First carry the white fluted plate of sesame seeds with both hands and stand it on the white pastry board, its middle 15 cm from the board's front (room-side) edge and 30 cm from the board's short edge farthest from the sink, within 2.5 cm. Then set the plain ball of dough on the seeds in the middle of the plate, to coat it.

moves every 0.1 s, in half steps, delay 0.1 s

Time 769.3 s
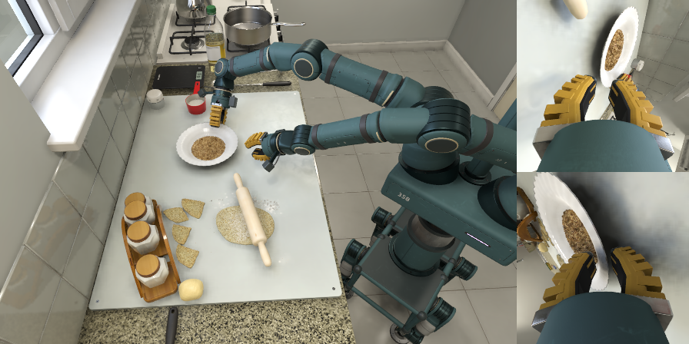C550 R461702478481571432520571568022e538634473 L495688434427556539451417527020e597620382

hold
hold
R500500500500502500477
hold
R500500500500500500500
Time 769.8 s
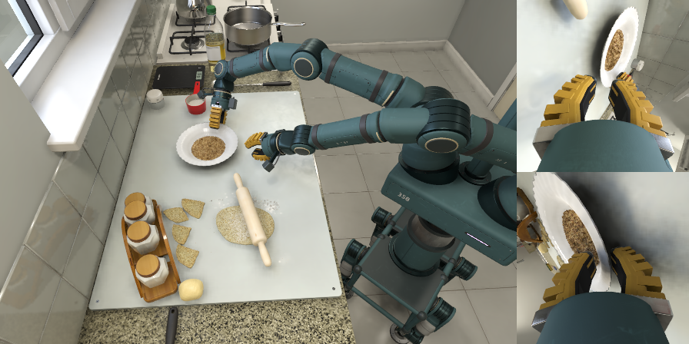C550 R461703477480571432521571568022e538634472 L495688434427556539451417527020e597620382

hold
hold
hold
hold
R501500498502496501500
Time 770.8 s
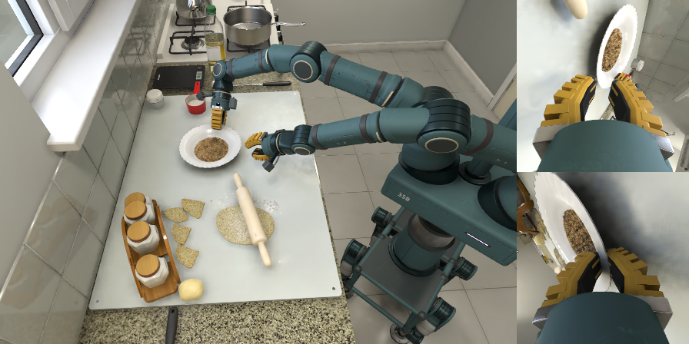C550 R463703476487570430513571569005e537635472 L495688434427556539451417527020e597620382

R509502486503478499500
R509500488502482501500
R506502489502486501500
R504500491502490501500
hold
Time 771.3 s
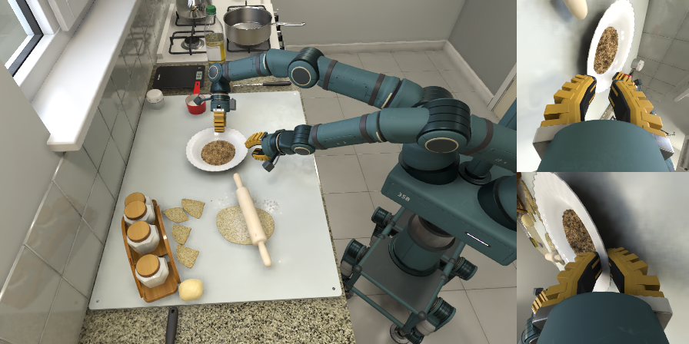C550 R465703472499570429502571570005e536639470 L495688434427556539451417527020e597620382

hold
hold
L494520498
L488542498
L478556502
L469552508
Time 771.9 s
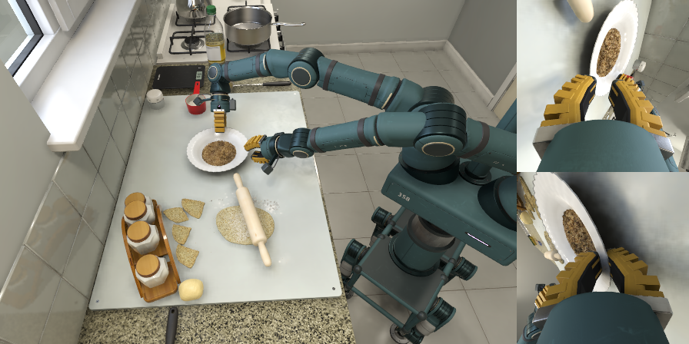C550 R465703472499570429501571570005e536640470 L494692434427556539451417527020e596624382

L465544512
L466530517
L473516515
L479510511
L490504505
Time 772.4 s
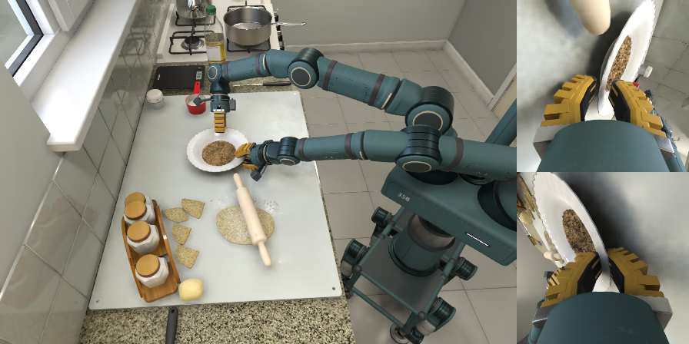C550 R465703472499570429501571570005e536640470 L485702437427556539450417527020e594646389

hold
hold
L500500500500500500480
hold
hold
hold
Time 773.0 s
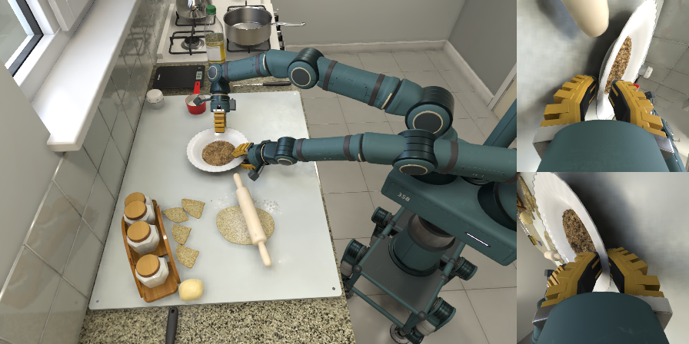C550 R465703472499570429501571570005e536640470 L485703438427556539451417527020e594647389

hold
hold
L497500501
hold
hold
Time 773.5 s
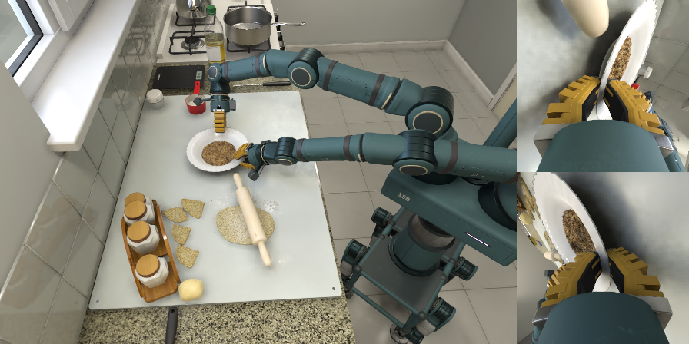C550 R465703472499570429501571570005e536640470 L484703438427556539451417527003e594647389

hold
R503486499 L500488500
R508472501 L502472501499502502500
R518454505502502501500 L512452502499506502500
R531448508502504501500 L524444505499508502500
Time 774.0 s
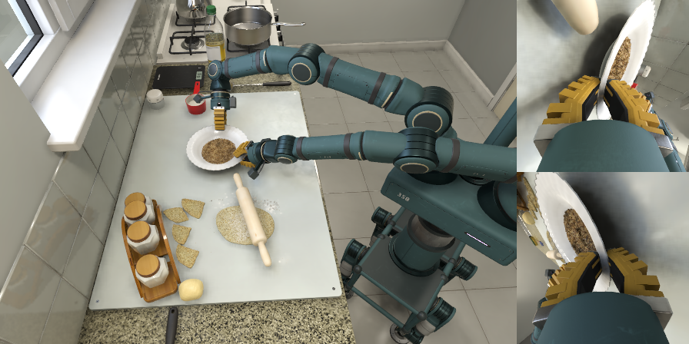C550 R466698472498571429503571571005e537632470 L485698438428556541451417527003e594641387

R553448514502506501500 L543444512498508499500
R571456521500508500500 L561452519498508499500
R586466528500508500500 L574462524497510501500
R588480527502506501500 L578478525500510500500
R590494528502506501500 L578492525500510500500
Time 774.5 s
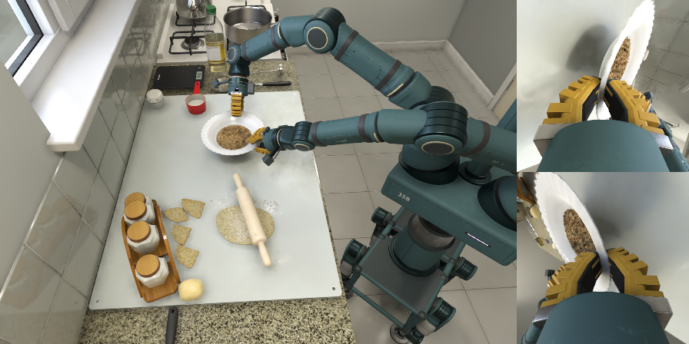C550 R483688477493570429507571570005e545611472 L500688442430556545453417530003e597622383

R588504527500506500500 L578502525498510499500
R587516529500506500500 L576512525497510501500e516462502
R584526528502506501500 L574524524499510502500
R571538521502506501500 L559536518500508500500
R553544514503506499500 L544544513500508500500
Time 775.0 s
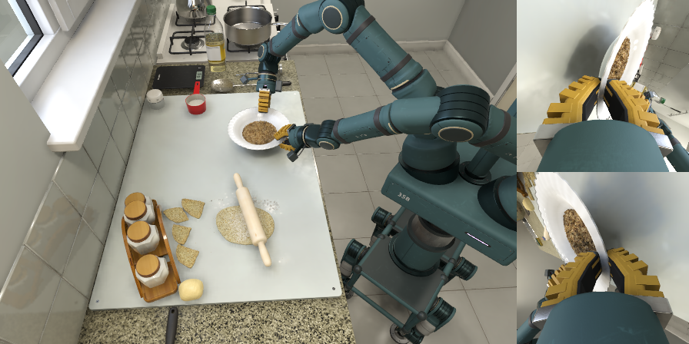C550 R506691484488570430512571569005e555599475 L520691447434556551456417534003e601610381

R533546508503504499500 L527546508
R519542505502502501500 L513544505498504499500
R510534502502502501500 L506532502498504499500
R504524500 L500522500499504502500
R501512498502500501500
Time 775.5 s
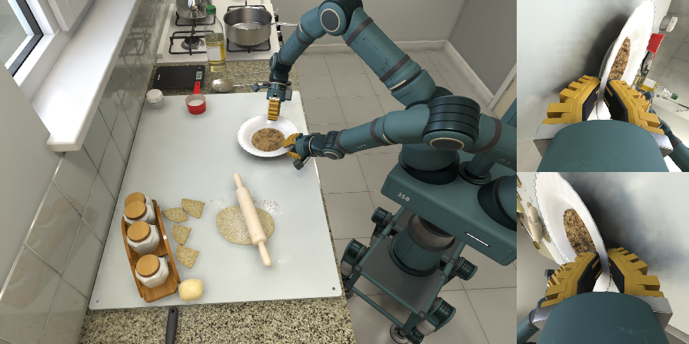C550 R513702486485570430516571569005e556603479 L525702449437556553457417536003e599615379

L500504500
hold
hold
hold
R499504497502500501514 L500504500498500499512
hold
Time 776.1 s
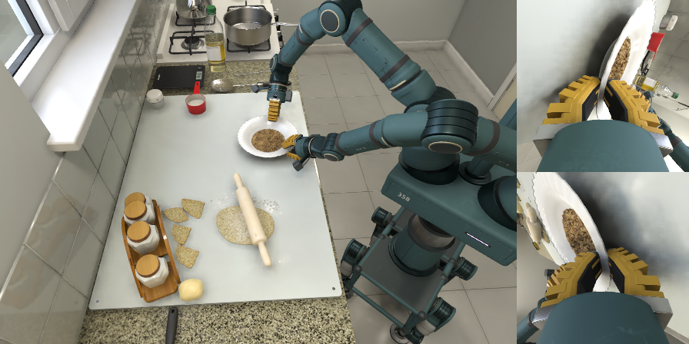C550 R513703486485570431516571569005e555603479 L525703449436555554458417536003e598617379

hold
hold
hold
R498500499
R500496506 L504498495
